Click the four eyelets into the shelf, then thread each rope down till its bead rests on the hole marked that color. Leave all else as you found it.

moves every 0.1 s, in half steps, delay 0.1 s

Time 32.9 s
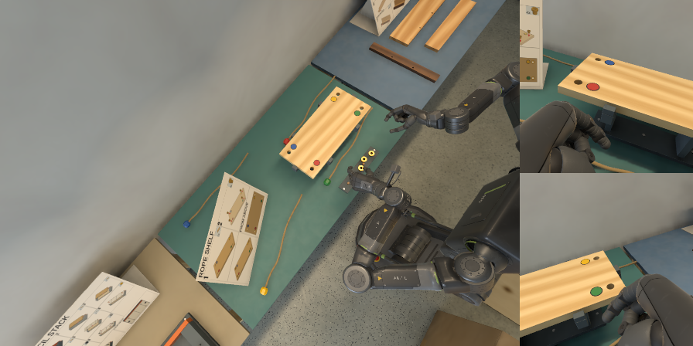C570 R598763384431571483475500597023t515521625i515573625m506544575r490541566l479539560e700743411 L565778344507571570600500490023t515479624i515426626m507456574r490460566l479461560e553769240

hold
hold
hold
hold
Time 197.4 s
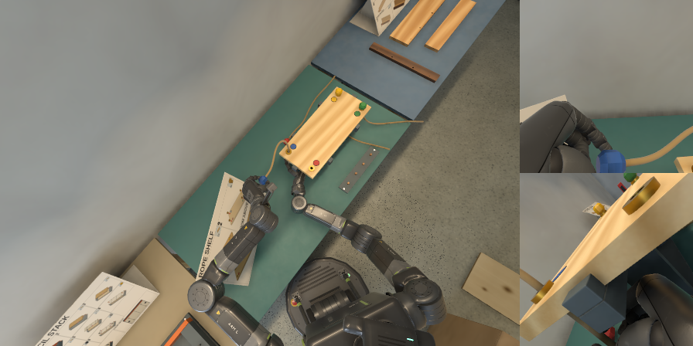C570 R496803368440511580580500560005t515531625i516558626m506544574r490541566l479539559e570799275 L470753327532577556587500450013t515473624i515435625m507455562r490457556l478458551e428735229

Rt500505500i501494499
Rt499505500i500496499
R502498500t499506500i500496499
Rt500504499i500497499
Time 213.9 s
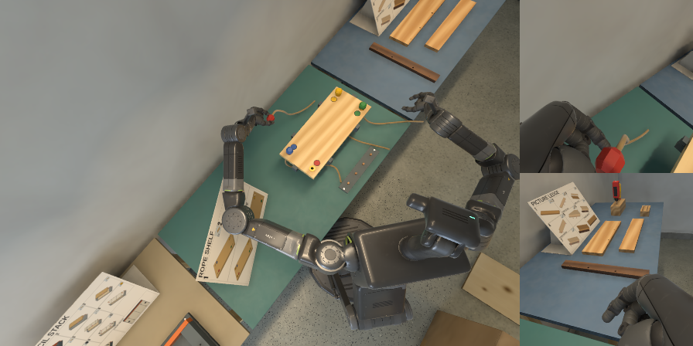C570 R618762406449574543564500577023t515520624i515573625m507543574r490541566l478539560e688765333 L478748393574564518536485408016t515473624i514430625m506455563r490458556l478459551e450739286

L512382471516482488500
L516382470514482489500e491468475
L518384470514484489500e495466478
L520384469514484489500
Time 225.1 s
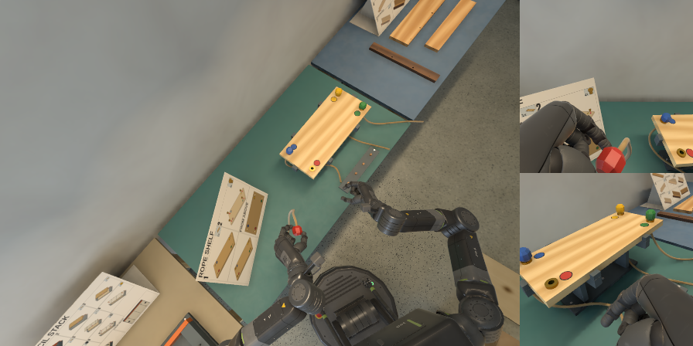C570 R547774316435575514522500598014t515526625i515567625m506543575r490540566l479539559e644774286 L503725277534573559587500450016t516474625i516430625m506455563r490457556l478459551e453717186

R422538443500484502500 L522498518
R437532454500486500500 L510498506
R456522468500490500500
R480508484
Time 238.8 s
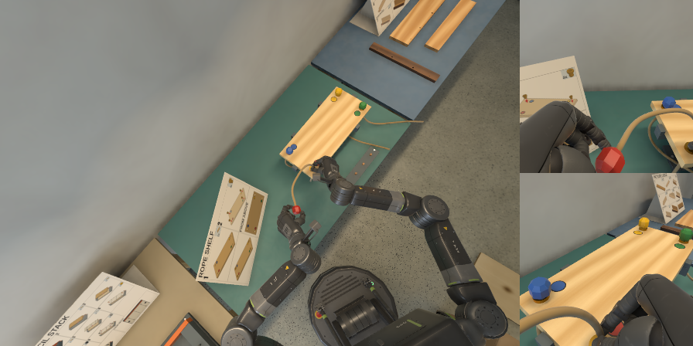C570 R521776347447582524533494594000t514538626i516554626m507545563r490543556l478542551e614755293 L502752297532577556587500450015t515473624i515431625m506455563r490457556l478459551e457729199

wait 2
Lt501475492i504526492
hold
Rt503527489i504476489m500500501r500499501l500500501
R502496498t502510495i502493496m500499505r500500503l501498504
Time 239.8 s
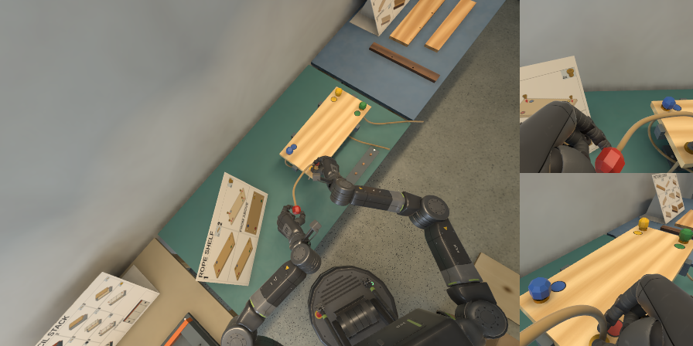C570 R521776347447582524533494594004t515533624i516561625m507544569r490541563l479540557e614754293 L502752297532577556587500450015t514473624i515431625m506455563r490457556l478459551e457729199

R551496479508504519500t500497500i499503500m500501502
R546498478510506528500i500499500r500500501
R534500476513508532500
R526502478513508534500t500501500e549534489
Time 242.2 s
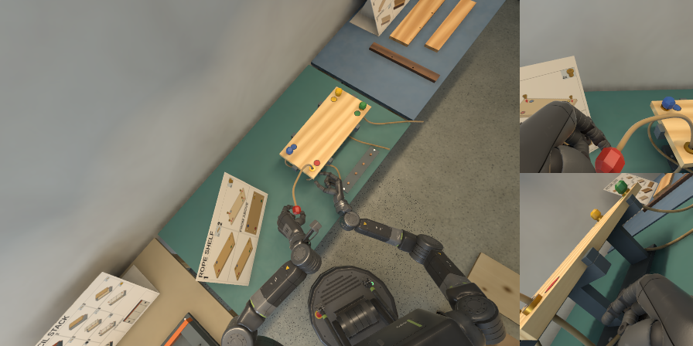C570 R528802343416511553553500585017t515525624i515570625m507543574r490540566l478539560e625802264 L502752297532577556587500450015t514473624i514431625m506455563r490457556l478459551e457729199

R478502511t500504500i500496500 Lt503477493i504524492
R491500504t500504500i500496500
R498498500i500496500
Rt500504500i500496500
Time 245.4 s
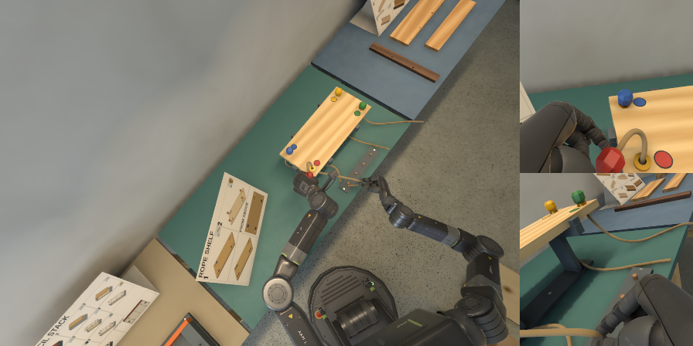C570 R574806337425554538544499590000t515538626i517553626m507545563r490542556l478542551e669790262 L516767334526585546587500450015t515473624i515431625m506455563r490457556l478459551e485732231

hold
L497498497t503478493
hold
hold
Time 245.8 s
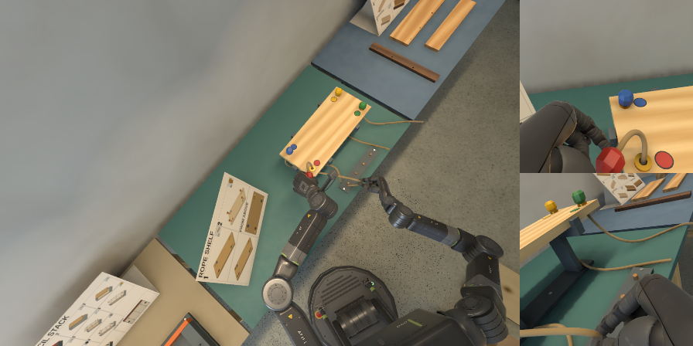C570 R574806337425554538544499590000t515538626i517553626m507545563r490543556l478542551e669790262 L515767334526585546587500450015t515473624i515431625m506455563r490457556l478459551e485732230

Rt502526490i504476490 L500498498t501487497i502513497
Rt501522492i503480492 L500496500t499499500i500501500
R500498498t501520493i503482493 Lt499501500i500499500
R502498498t501518494i502485495 L500492500t500501500i500499500
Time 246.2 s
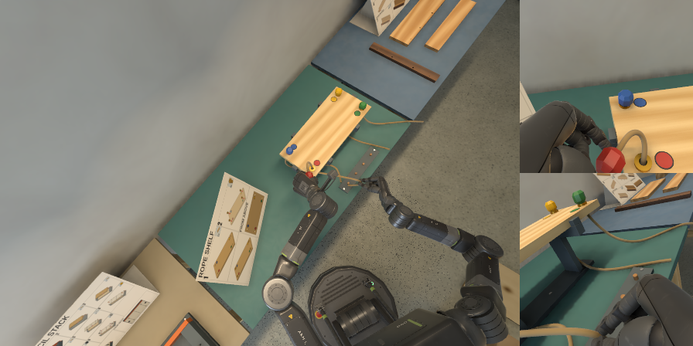C570 R574806337425554538544499590000t515538626i517553626m507545563r490543556l478542551e669790262 L515767334526585546587500450017t515475625i515430626m506455563r490457556l478459551e485732231

R503498497500500498500t501517494i502486495 L497486497t500502500i500498500
R505498497t501516495i502487496 L496478491t500502500i500498500
R509500496500500498500t501515495 L490470482t500509500i500492500m500501505r500502504l500500503
R519504494500498498500t501514496i502487496 L486466472502500500500t500511500i500491500m500500506r500501504l500501503
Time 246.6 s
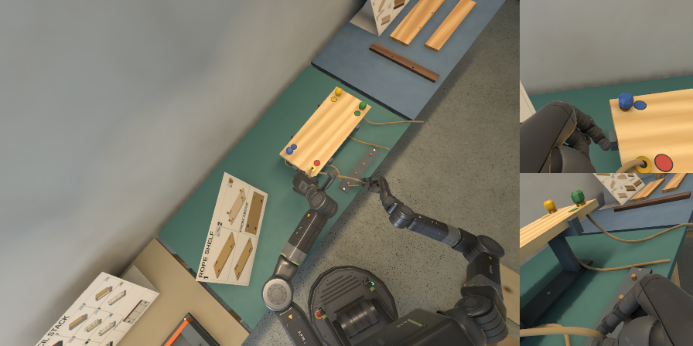C570 R575806337425555537544499590000t515538626i516554626m507545563r490543556l478542551e669789262 L515764334526585546587500450020t515477625i515427626m506455563r490457556l478459551e485731230

R539510490497498495500i502488496 L484470463509500496500i500493500m500500506r500502507l501502506
R559518487494498491500i502489496 L484480454518502490500i500497500m500500506
R568522485494498489500t501513496m500500501l500500501 L483486448523502485500m500501505r500500504l500500503e436516448
R569522487496498489500i502488496 L485488450523500485500m500501504r500500502l500500502e442514447
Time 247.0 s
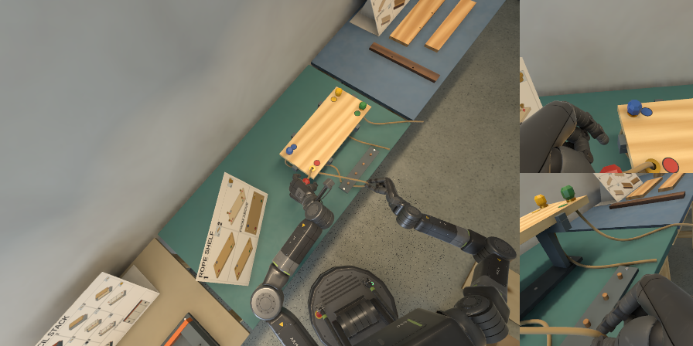C570 R584809336427559535543500590000t515539626i516555626m507545563r490543556l478542551e676786260 L512759327530580553586501450034t514487625i515420626m506456571r490460563l479461557e477731224

R555516488496498493500r500500501 L487488460520500488500r500500502l500500502
R539512492497498495500 L492492471514500491500m500500501
R517504494l501499500 L495496485r500500502
hold
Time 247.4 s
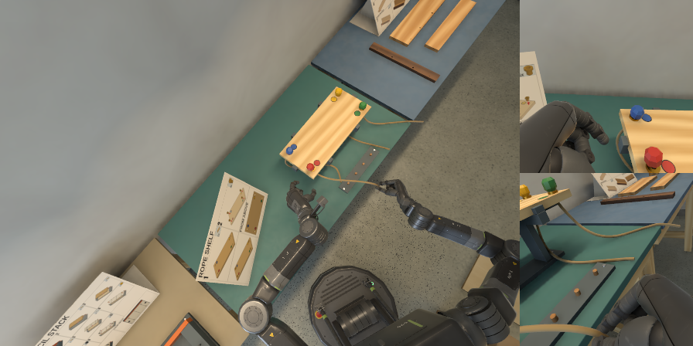C570 R594813334430564532542500591000t515539626i516555627m507545563r490543557l478542552e685777257 L510757320536570562587500450034t514487625i515420626m506457574r490459565l478461559e468734216

R500498498
Rm500499501
hold
hold
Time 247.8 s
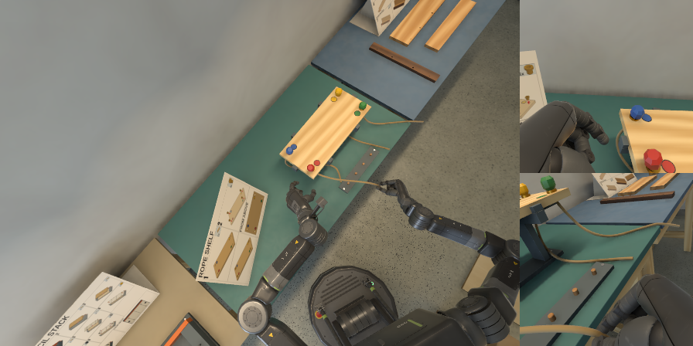C570 R594813334430564532542500591000t515539626i516555627m507545564r490543557l478541551e685777256 L510757320536570562587500450034t514487625i515420626m506457574r490459566l478461559e467734215

hold
hold
Rr500499500
hold
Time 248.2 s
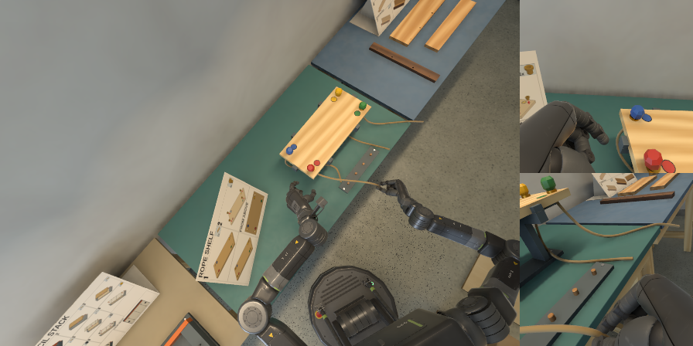C570 R594813334430564532542500591000t515539626i516555627m507544564r490543557l478541551e685777256 L510757320536570562587500450034t514487625i515420626m506457574r490459566l478461559e467734215

R507496496
R517496494
R519496494
hold
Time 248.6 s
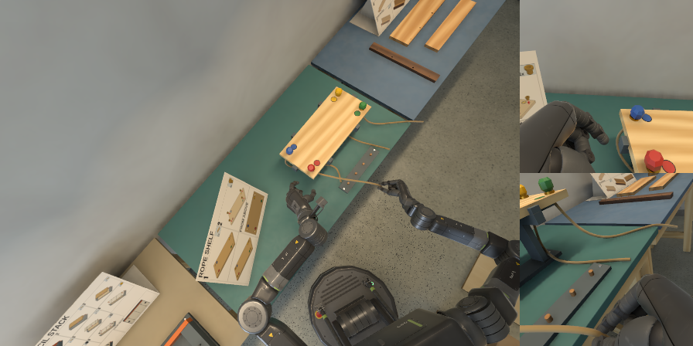C570 R597813333430564532542500591000t515539626i516555627m507544564r490542557l478541551e687775256 L510757320536570562587500450034t514487625i515420626m506457574r490459566l478461559e467734215

R502498498
hold
hold
hold
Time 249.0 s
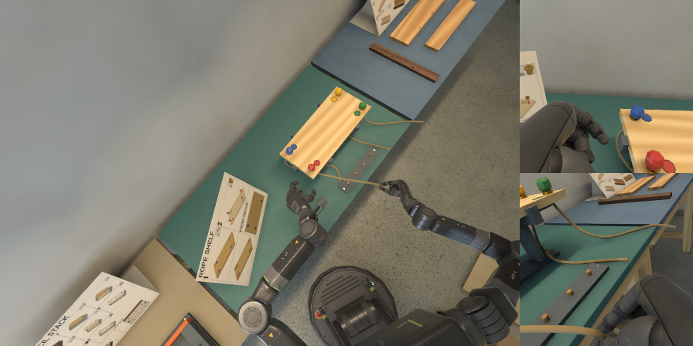C570 R597813333430564532542500591000t515539626i516555627m507544564r490542557l478541551e688774256 L510757320536570562587500450034t514487625i515420626m506457574r490459566l478461559e467734215

hold
hold
hold
hold
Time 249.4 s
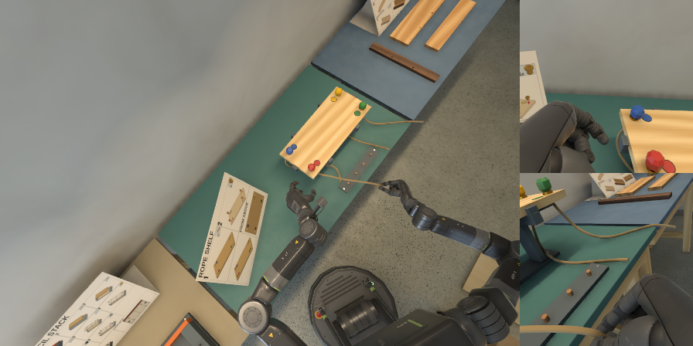C570 R597813333430564532542500591000t515539626i516555627m507544564r490542557l478541551e688774256 L510757320536570562587500450034t514487625i515420626m506457574r490459566l478461559e467734215

hold
R502498498
R507498496
R515496495
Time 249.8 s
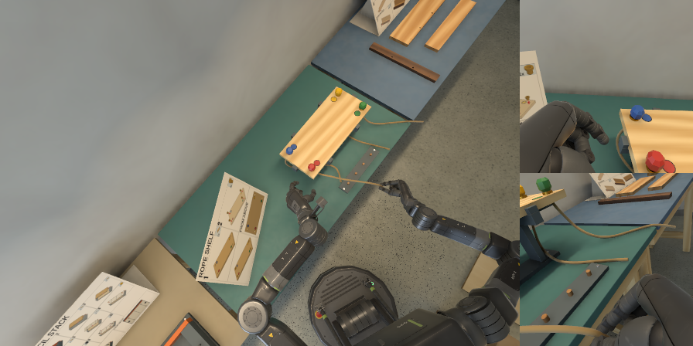C570 R598813333430564532542500591000t515539626i516555627m507544564r490542557l478541551e688774255 L510757320536570562587500450034t514487625i515420626m506457574r490459566l478461559e467734215

hold
hold
hold
hold
R509498496e508486500
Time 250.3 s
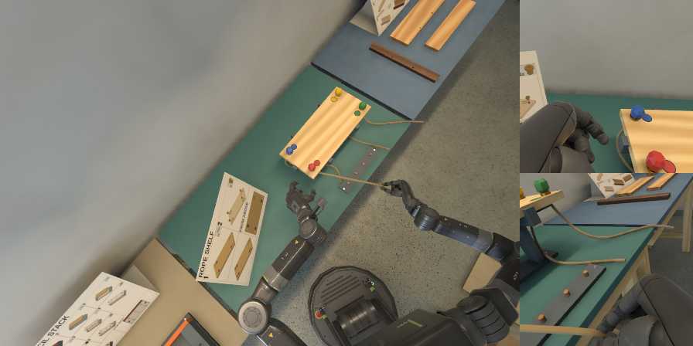C570 R599813333430564532542500591000t515539626i516555626m507544564r490542557l478541551e689773255 L510757320536570562587500450034t514487625i515420626m506457574r490459566l478461559e467734215

R517498494e512478499
hold
R509500496
hold
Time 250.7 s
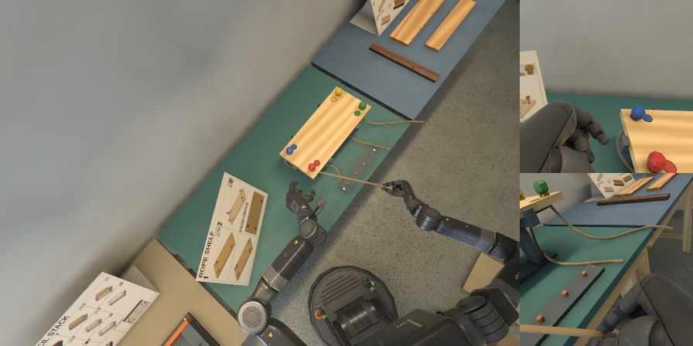C570 R600813333430564532541500591000t515538626i516555626m507544564r490542557l478541551e690770255 L510757320536570562587500450034t514487625i515420626m506457574r490459566l478461559e467734215

hold
R523502495500502498500
R535502492497504497500
R531504493
R522504495
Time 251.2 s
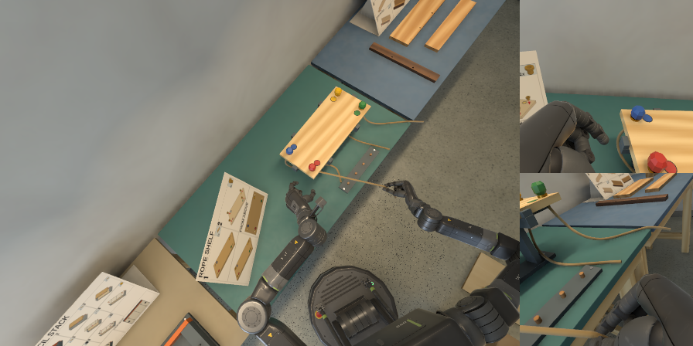C570 R602813332430564532542500591000t519536626i517554626m507544564r490542557l478541551e692768254 L509757320536570562587500450034t514487625i515420626m506457574r490459566l478461559e467734215

hold
hold
hold
R520502496
R528502496
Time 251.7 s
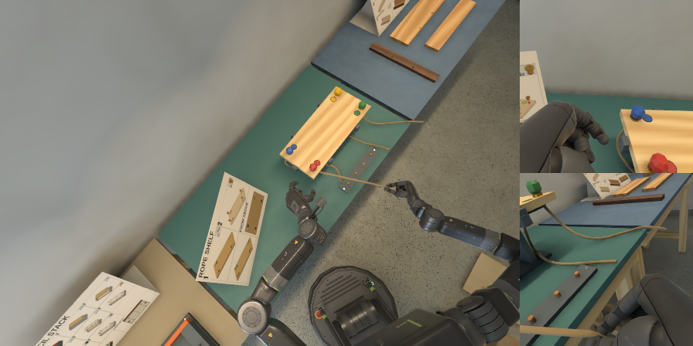C570 R604813332431564532542500591000t521536626i516553626m507544564r490542557l478541551e693767254 L510757320536570562587500450034t514487625i515420626m506457574r490459566l478461559e467734215

R526504496
hold
hold
hold
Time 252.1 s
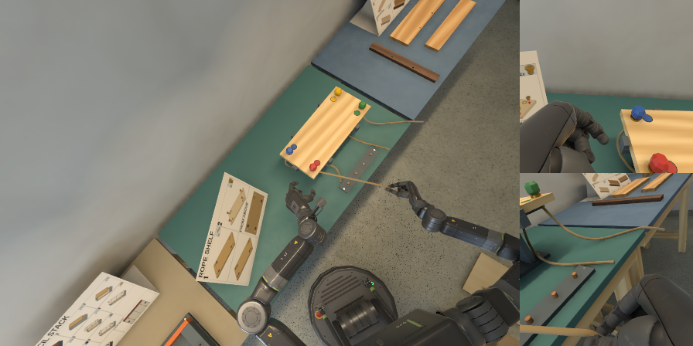C570 R605813332431564532542500591000t523535626i517552626m507544564r490542557l478541551e694765254 L509757320536570562587500450034t514487625i515420626m506457574r490459566l478461559e467734215

R504504499t493513496i501494498m500500501r500500501l500500501 L505500505t501498500i500502500
R492504502t492504498i500503500m500500504r500500502l501498502 L509504512498496502500t501494499i501506499m500500499r500500498l501500499
R477504505t492493498i499514500m500500506r500498506l500499504 L512508520497494503500t500499500i500501500m500500501r500501500l501500500
R465502508t493489498i499516500m500500506r500499505l501499507 L516510525497494503500t500494499i500505499m500500499r500500499l501500499
R458498505t497488499i499515500m500500503l500499506 L512512528496494501500t500501500i500498500m500500501r500500501l500500501
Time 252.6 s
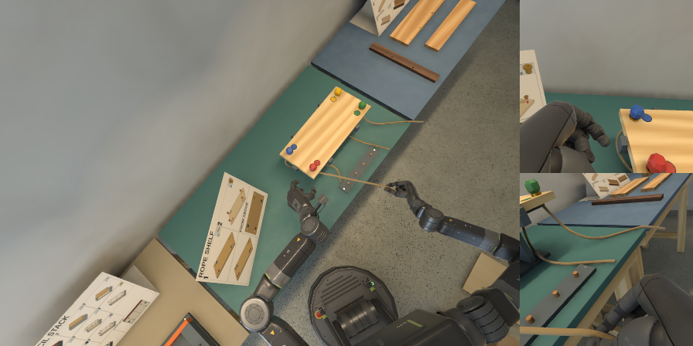C570 R603814333431565533543500590002t516534625i516559626m507544569r490541561l478540554e690771255 L512759323534571562588500452029t515484624i516423625m506457574r490460565l479461559e471734219

R462492504i499508500m500500502r500500502 L510514527498492500500i500499500
R477470499t500498500m499500502r500500502 L507512525498492500500
R493444495r500500502 L511512524497492503500
R497414495502496500500i500499500m500500502r500500502e514448519 L514510526497494503500
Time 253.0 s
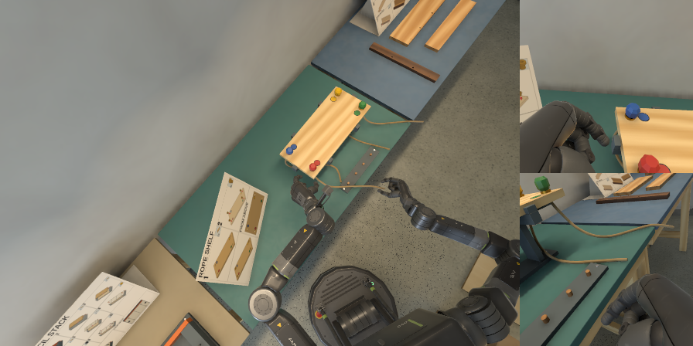C570 R597812334431565532543501590018t515524624i515570626m507544572r490541564l478539559e687775256 L513761329531572562590500456030t515484624i515422625m506457574r490460566l479461560e475735223

R489398496500494498500e512444526 L514510526497494503500
R470392502499488494500 L510510527497492503500
R452396506496484491500 L510512527497492503500
R441400509498480490500 L512512526498492500500
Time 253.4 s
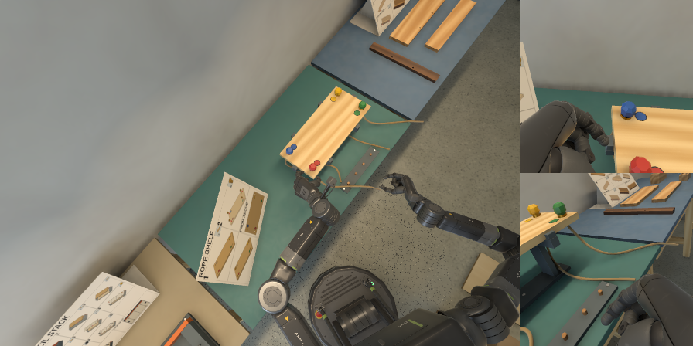C570 R593791334431567528538500592017t515524625i515569626m507544574r490541566l478539560e686766264 L516764335525575561592500461030t515484624i515422625m506457574r490460566l479461560e485736230

R439402509498480490500 L512512526498494500500
R438404507498480490500 L509508521498494500500
R440404507496480491500 L507504513498496502500
R452422504498484492500
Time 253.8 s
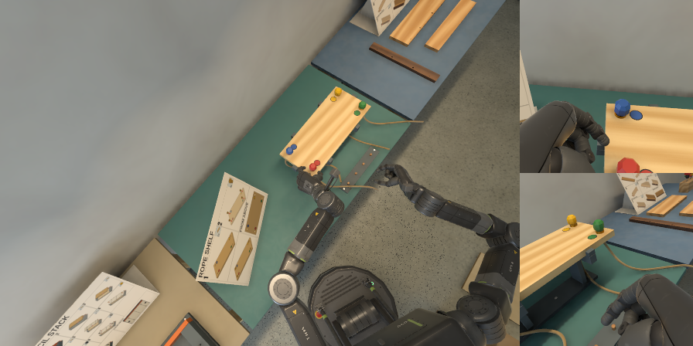C570 R581772335433572518525500597017t515524625i515569626m507544574r490541566l478539560e673766276 L518767341523576560594500465030t515484624i515422625m506457574r490460566l479461560e491736234

R466444503499488494500 L500498498
R484470499
hold
hold
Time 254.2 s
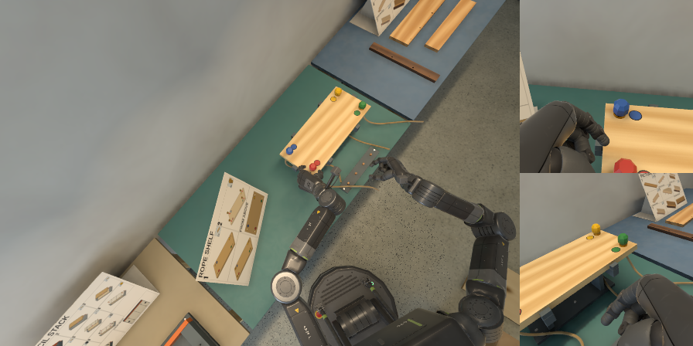C570 R575763336435575512518500598017t515524625i515569626m507544574r490541566l478539560e667764281 L518767341522577560594501466030t515484624i515422625m506457574r490460566l479461560e492736234

R500498498
hold
Lt500501500i500498500
Lt500507501i501493501m500499510
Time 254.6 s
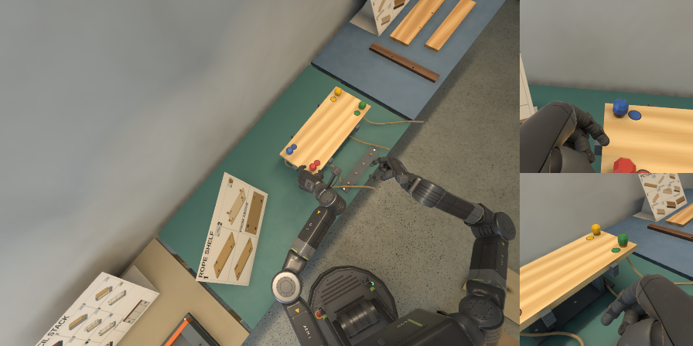C570 R575763336435575512518500598017t515524625i515569626m507544574r490541566l478539560e667764281 L518767341522577560594501465030t515484624i515422625m506457574r490460566l479461560e492736234

Lt500513501i504482501m499487533
Lt500522500i505479500m499457548
Lt500520498i506481498m500442539
Lt500513498i505489498m501449518
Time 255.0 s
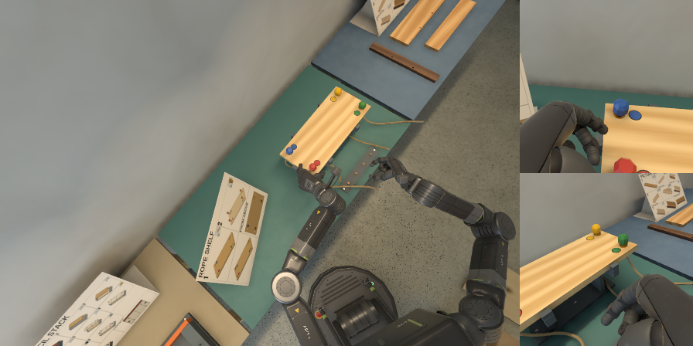C570 R575763336435575512518500598017t515524625i515569626m507544574r490541566l478539560e667765281 L518767341522577561594501465069t515502625i519402626m505434617r490460566l479461560e492736234

Lt500507498m501477504
Lt500504499m501490499
hold
L492496491t500492501i500503501m500502499e496492499
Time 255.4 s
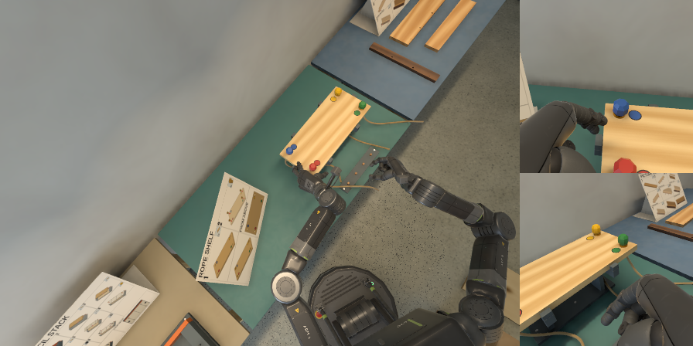C570 R575763336435575512518500598017t515524625i515569626m507544574r490541566l478539560e667765281 L518767341522577561594501465096t515512623i523394624m506396626r490460566l479461560e492736234

R494496493500506500500 L475490479498500498500t500485501i500509501m500510500
R492496490500512500500 L453482461495500497500t500484501i500511501m500513500
R487496486500516500500 L431476443493500495500t500487500i500512500m500512500
R487496486502520500500 L418470434490500494500t500487500i500510500m500512500e428484450
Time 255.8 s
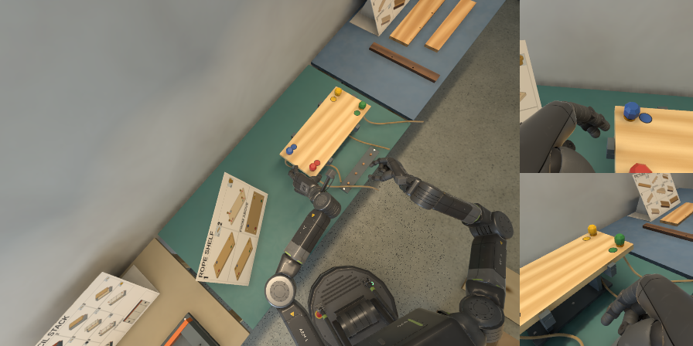C570 R574762336435575515523500597017t515524625i515569626m507544574r490541566l478539560e666765281 L512765336523578559594499466077t515497624i523405626m506405625r490460566l479461560e487735231

R485494487502522500500e474502514 L413470431490500494500t500487500i500511500m500512500e428480442
R487494486500522500500 L415468430490500494500t500492500i500511500m500512500e431482437
R489494486500520500500 L415470430491500496500t500495500i500511500m500505500e437484436
R487498486500520500500 L414470433489500496500i500504500m500505500
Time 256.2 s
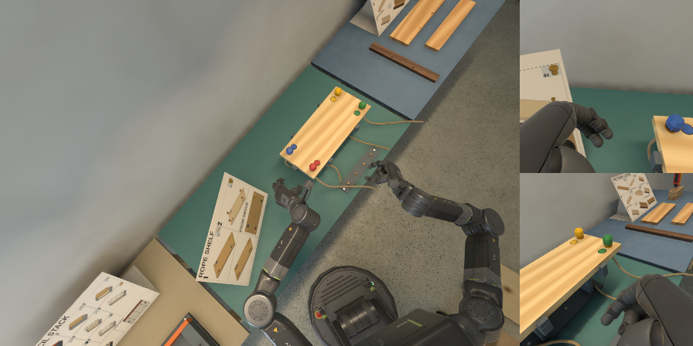C570 R571762333439574526539500592017t515524625i515569626m507544574r490541566l478539560e658766284 L493759321526580553594492466049t515484624i523420626m506420625r490460566l479461560e469731216

R487496486500520500500 L413468431491500496500t500501500m500501500
R487498486500520500500 L413472431490498494500t500496500i500501500m500504500r500500499l500500499
R489494488500516500500 L413472431490500494500t500499500i500503500m500502500r500501500l500501500
R492496491500510500500 L413470431489500494500t500497500r500500499e464488436
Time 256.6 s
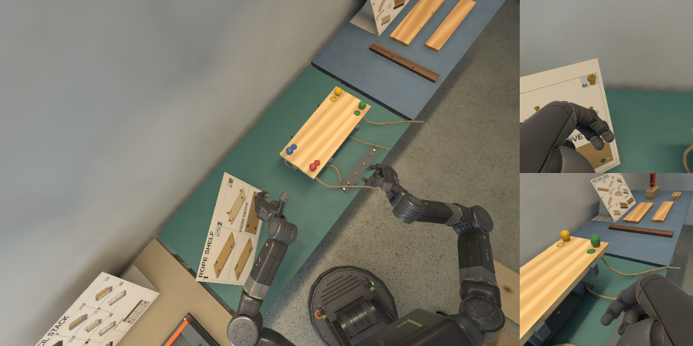C570 R569762332442574534551500586017t515524625i515569626m507544574r490541566l478539560e651767287 L476754307529583548594487467044t515482624i523422626m506423625r490460566l478461559e459730203

R497498497500506500500e493498504 L416470432491500496500t500501500r500500501l500500501e468484437
Re495500503 L416468432491500496500
L415472430490500494500
R500496498 L415468430490500494500
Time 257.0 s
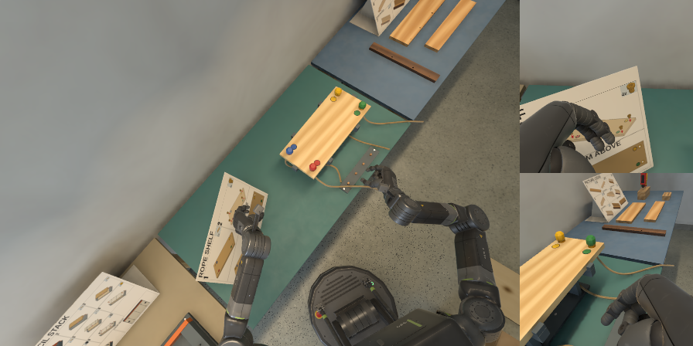C570 R569762331443574536553500585017t515524625i515569626m507544574r490541566l478539560e650767287 L458748293532585543593481468043t515482624i523424626m506424625r490460566l478461560e453727190

L416470432491500496500
L423474437491498496500
L440478449493498497500e493486467
L460484466493500497500e497488478
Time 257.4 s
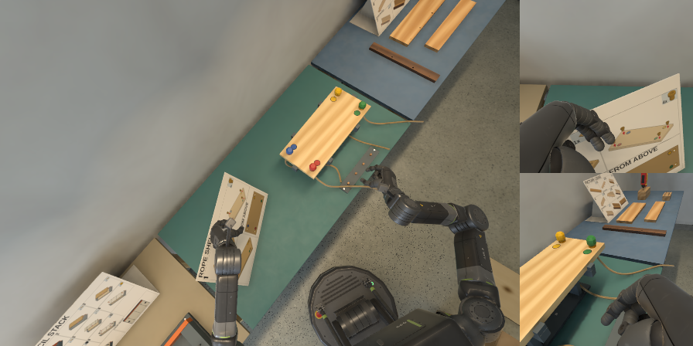C570 R568761331443574536553500585017t515524625i515569626m507544574r490541566l478539560e650767287 L444744281534586538593477470044t515483624i523424626m506424625r490460567l478461560e450727182

L482490483
L495496495
hold
hold
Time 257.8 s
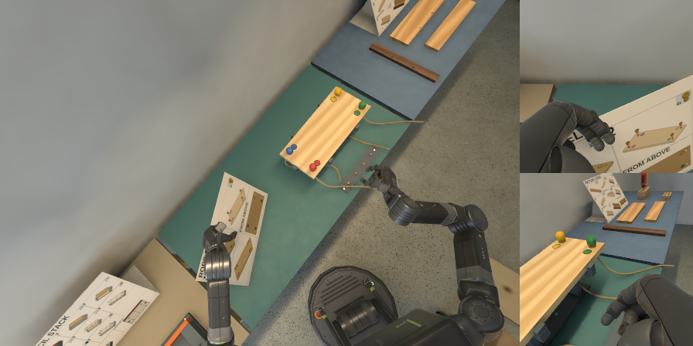C570 R568761331443574535553500585017t515524625i515569626m507544574r490541566l478539560e649767288 L440742278535586536592475470044t515483624i523424626m506424625r490460567l478461560e450725180

L503498497
hold
hold
R504500499
hold
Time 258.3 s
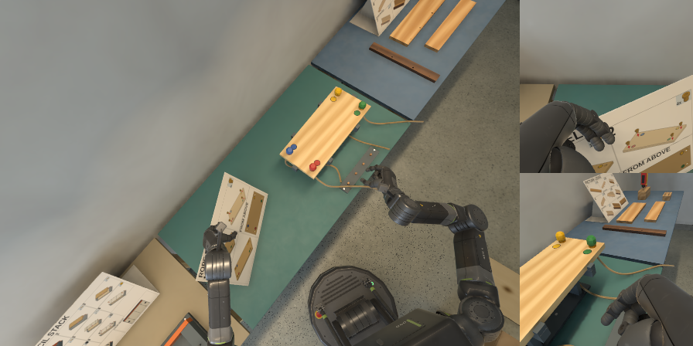C570 R568762331443574535553500585017t515524625i515569626m507544574r490541566l478539560e649767288 L440742278535586536592475470044t515483624i523424626m506424625r490460567l478461560e450725180

R504498499
hold
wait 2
B505500503
B517500511
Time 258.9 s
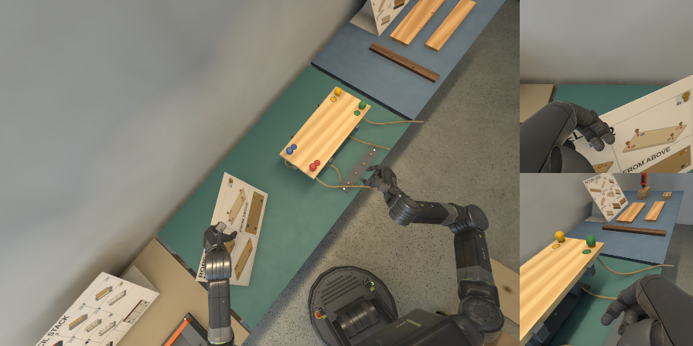C570 R569762331443574535553500585017t515524625i515569626m507544574r490541566l478539560e650767287 L440742278535586536592475470044t515483624i523424626m506424625r490460567l478461560e450725180

B531500521
L494504510500500500500 B542501528
B546501530
B545501529
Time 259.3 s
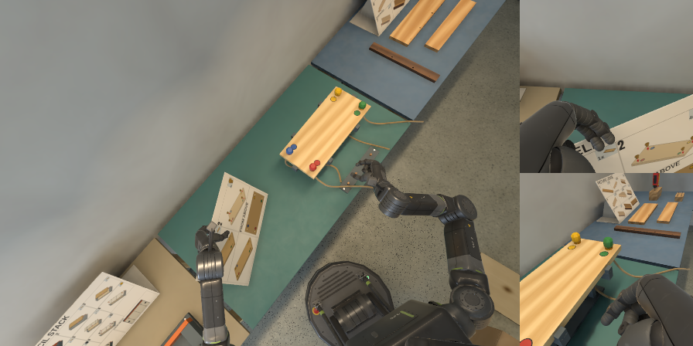C570 R553762342441574532548500588017t515524625i515569626m507544574r490541566l478539560e634767306 L429742281532586539594476476044t515483624i523424626m506424625r490460567l478461560e443725184

B537500524
B525500516
R510492488
hold
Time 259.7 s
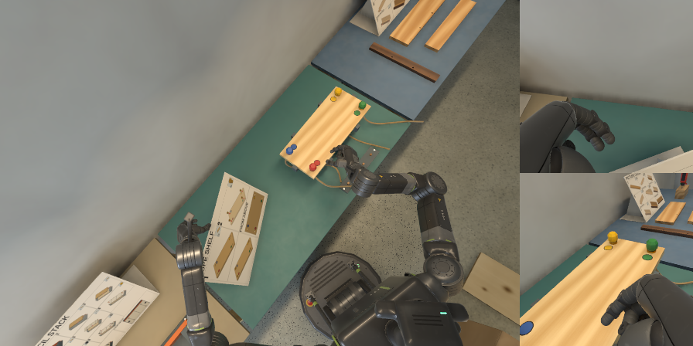C570 R536762353440575528542500591017t515524625i515569626m507544574r490541566l478539560e623767319 L415743285530586540595475482044t515483624i523424626m506424625r490460567l478461560e437725186

hold
hold
hold
hold
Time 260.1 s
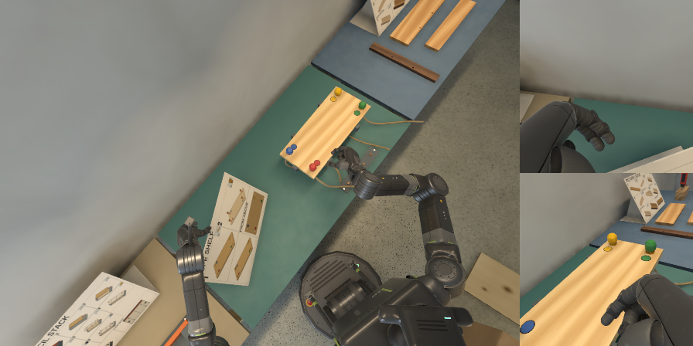C570 R538761351439574529542500591017t515524625i515569626m507544574r490541566l478539560e623767318 L417741282530586541595476482044t515483624i523424626m506424625r490460567l478461560e438725186

hold
hold
hold
hold
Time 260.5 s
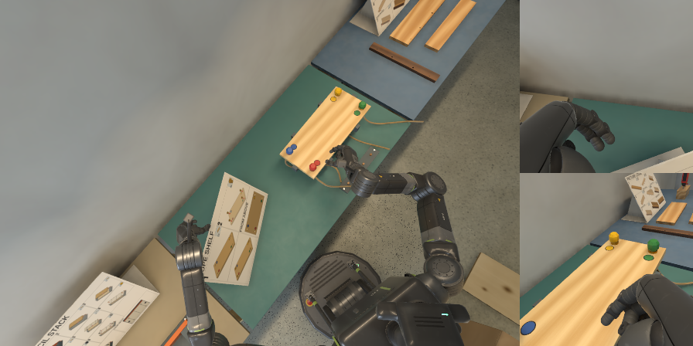C570 R537762352439574528542500591017t515524625i515569626m507544574r490541566l478539560e623767318 L416743284530586540595475482044t515483624i523424626m506424625r490460567l478461560e438725187

L505536503
L508568507
L507562503
L504520499
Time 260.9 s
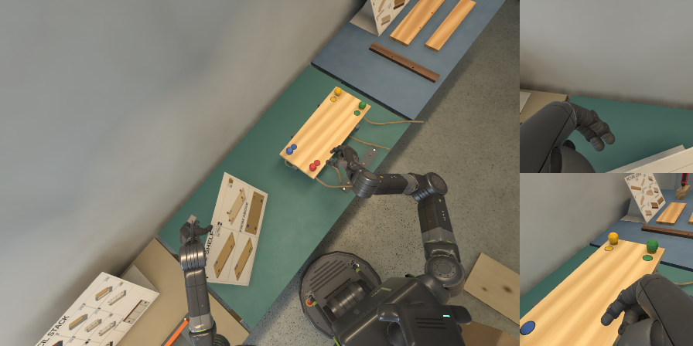C570 R537762352439574528542500591017t515524625i515569626m507544574r490541566l478539560e623767318 L417749284530586540595475482044t515483624i523424626m506424625r490460567l478461560e437728186

hold
hold
hold
hold
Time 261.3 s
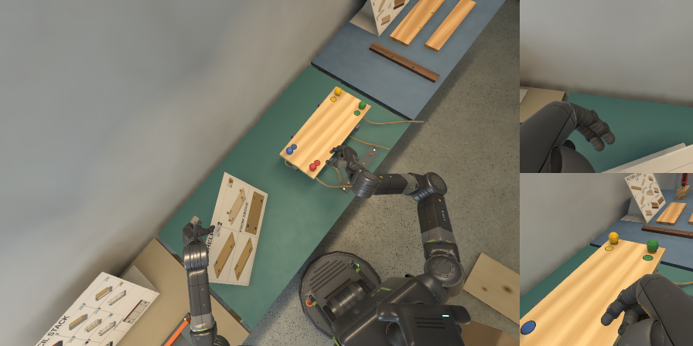C570 R537762352439574528542500591017t515524625i515569626m507544574r490541566l478539560e623767318 L417752284530586541595476482044t515483624i523424626m506424625r490460567l478461560e437730185

hold
L502498502
hold
hold
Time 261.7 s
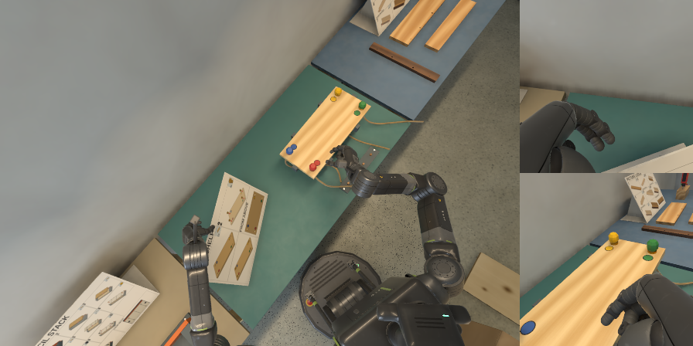C570 R537762352439574528542500591017t515524625i515569626m507544574r490541566l478539560e623767318 L417752285530586541595475482044t515483624i523424626m506424625r490460567l478461560e437730185

hold
L515526503500502502500t500495500i500506500m500505500
L528550506500504502500
L528554506i500506500m500505500
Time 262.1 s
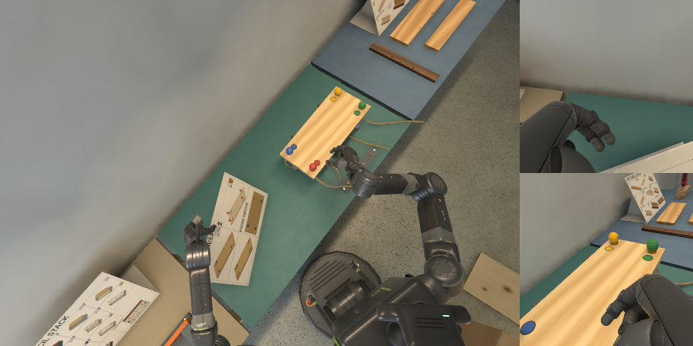C570 R537762352439574528542500591017t515524625i515569626m507544574r490541566l478539560e623767318 L419756285530587540595476481039t515481624i523427626m506426625r490460567l478461560e437730185

L519534502500502500500t500496500i500506500m500505500
L510514500t500496500i500506500m500505500
L506502499t500496500i500506500m500505500
Lt500496500i500506500m500505500
